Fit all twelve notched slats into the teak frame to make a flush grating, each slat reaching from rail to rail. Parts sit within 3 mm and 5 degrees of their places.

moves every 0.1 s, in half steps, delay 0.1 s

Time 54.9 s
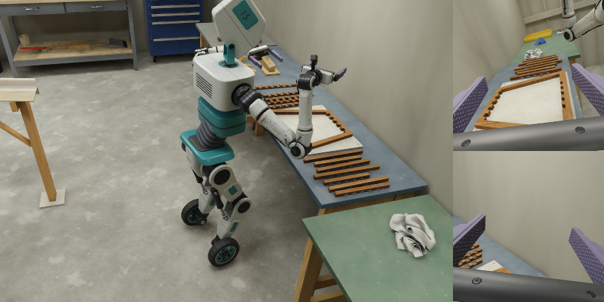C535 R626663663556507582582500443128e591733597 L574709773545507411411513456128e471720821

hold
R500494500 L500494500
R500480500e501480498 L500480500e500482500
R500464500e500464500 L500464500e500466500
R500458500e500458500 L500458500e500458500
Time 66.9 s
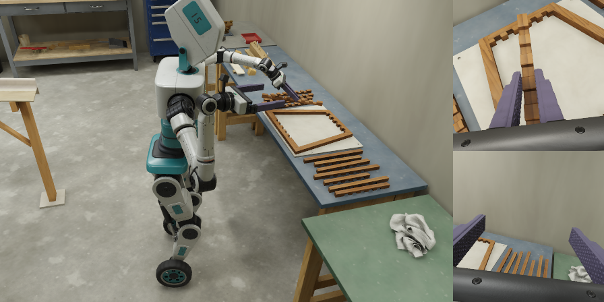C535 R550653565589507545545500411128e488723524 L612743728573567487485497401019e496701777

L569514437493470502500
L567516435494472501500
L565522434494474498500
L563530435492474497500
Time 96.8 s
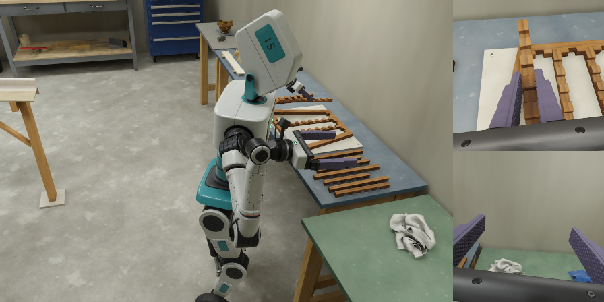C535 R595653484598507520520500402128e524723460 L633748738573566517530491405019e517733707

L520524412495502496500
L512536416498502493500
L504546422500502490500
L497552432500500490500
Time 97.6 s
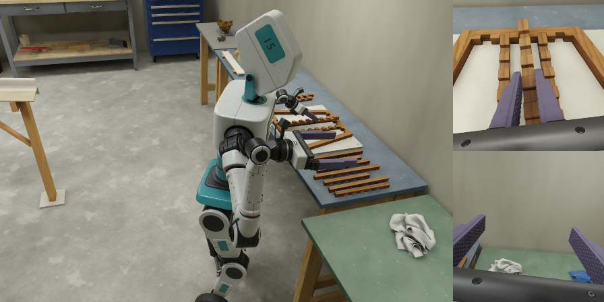C535 R595653484598507520520500402128e524723460 L637764710580558515528486405019e511746692

hold
hold
hold
L497510500
L497518500
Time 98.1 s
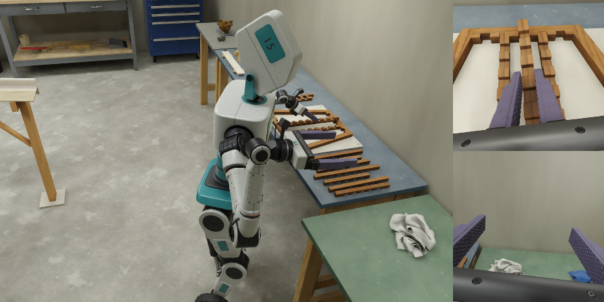C535 R595653484598507520520500402128e524723460 L637764711580558515528486405019e511746692

L497516500
L500510500
L503506500
L504502501
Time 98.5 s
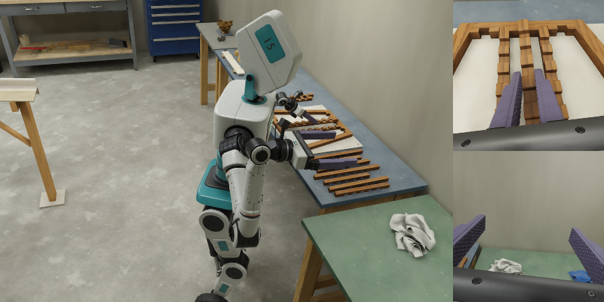C535 R595653484598507520520500402128e524723460 L636767711580558515528486405019e510747691

L503502502
L500504503501500498500e495494504
L499502504e493494502
L498502506
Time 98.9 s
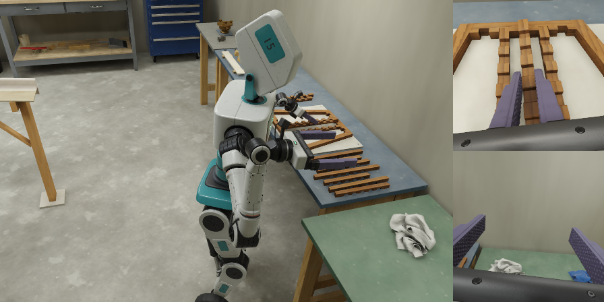C535 R595653483598507520520500402128e524723460 L636768711580557516528486405019e510746691

L499502504506500502500
L498504503512500504500
L497508500515500504500
L498508499516500505500
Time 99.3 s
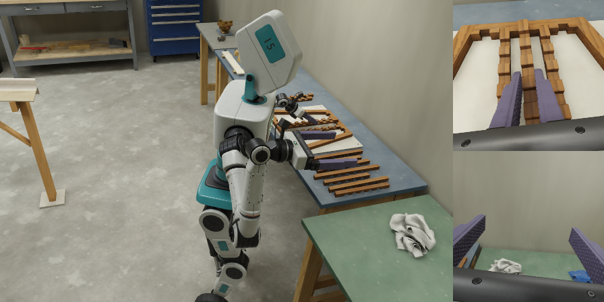C535 R595653483598507520520500402128e524723460 L637768711580558518528492404019e510746691

L498504499
L500502500
hold
hold
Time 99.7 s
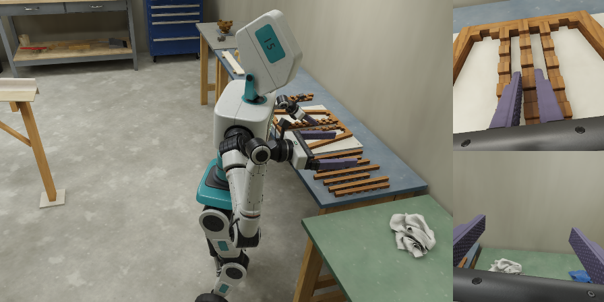C535 R595653484598507520520500402128e524723460 L636769711578558522528498404019e511748690

L500506500503500500500
L500512500506500499500
L500512500
L500510500
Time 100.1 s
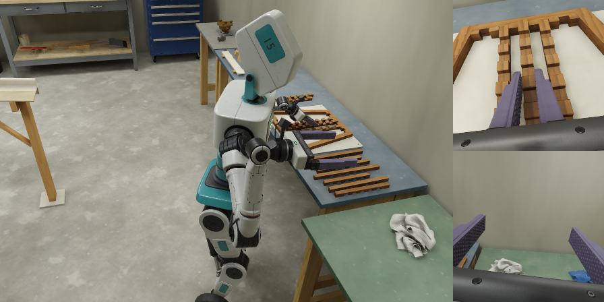C535 R595653484598507520520500402128e524723460 L636771711579557523528500404019e510748688

L500508500
L500506500500500500510
hold
hold
hold
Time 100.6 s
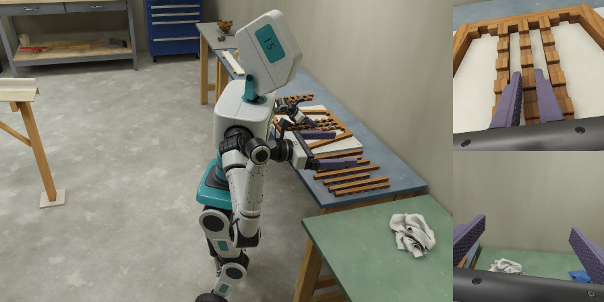C535 R595653484598507520520500402128e524723460 L636772711579557523528500404019e510749687

hold
hold
L500496500
L500482500
